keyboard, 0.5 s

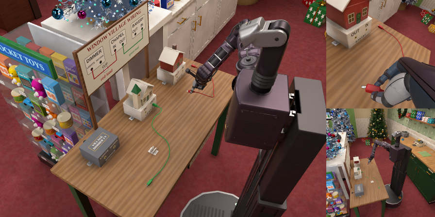R 159 1076 1132, -40 91 -11, 43 29 86, 3, tips 12 26 104, 15 46 106, 5 37 54, -8 35 48, -18 34 44. Base. Camera 1189, 0 73 68, 100 0 0

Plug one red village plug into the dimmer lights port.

> d56 r16 s82 k11 q6 x3 thumb 1 1 -1
